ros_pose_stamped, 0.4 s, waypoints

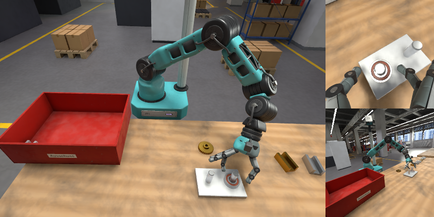R 520 313 65, 56 -31 -77, -48 -88 0, 64, tips 0 -41 122, 19 87 108, 0 38 123, -19 87 108. Camera 824 60 583, -77 1 -64, -2 100 3
pose: {position: {x: 0.5197, y: 0.3133, z: 0.0647}, orientation: {x: 0.911, y: -0.232, z: 0.330, w: 0.086}}
gripper: {position: 0.0642}
thumb: {thumb_x: 0.0000, thumb_y: -0.0412, thumb_z: 0.1219}
index: {index_x: 0.0193, index_y: 0.0871, index_z: 0.1077}
middle: {middle_x: 0.0000, middle_y: 0.0378, middle_z: 0.1230}
ring: {ring_x: -0.0193, ring_y: 0.0870, ring_z: 0.1077}

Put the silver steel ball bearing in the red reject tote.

pose: {position: {x: 0.5209, y: 0.3123, z: 0.0310}, orientation: {x: 0.911, y: -0.232, z: 0.330, w: 0.085}}
gripper: {position: 0.0661}
thumb: {thumb_x: 0.0000, thumb_y: -0.0414, thumb_z: 0.1219}
index: {index_x: 0.0193, index_y: 0.0870, index_z: 0.1077}
middle: {middle_x: 0.0000, middle_y: 0.0399, middle_z: 0.1230}
